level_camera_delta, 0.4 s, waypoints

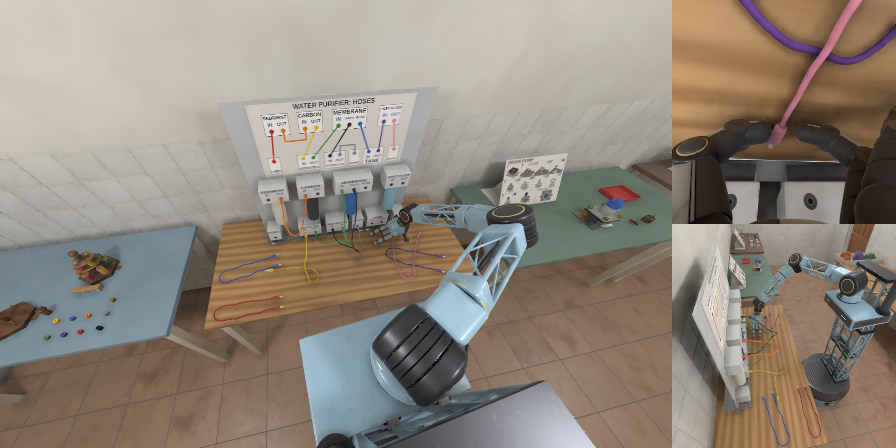R 331 1083 814, -13 97 22, -96 -7 -29, 26, tips 0 -26 157, 30 123 158, 0 23 160, -30 125 157. Base. Head -16 50. Camera 1888, 0 77 64, 100 0 0

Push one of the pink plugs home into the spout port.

R499505499500500500498t500502501i500502498m500497500r500500500 B500500500
